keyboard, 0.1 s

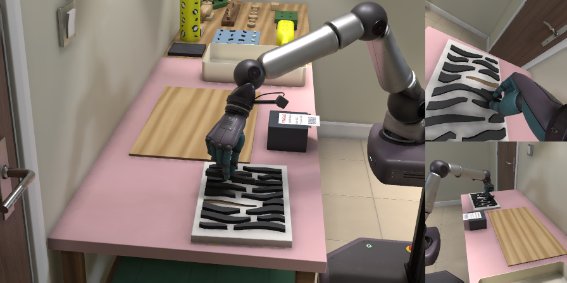R 54 707 1340, 0 100 0, -50 0 -86, 2, tips 15 36 125, 16 60 126, 7 45 63, -10 42 57, -22 42 51. Base. Camera 774, 1 42 91, 100 -2 0

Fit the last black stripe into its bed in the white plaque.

> a1 f4 s14 q4 x2
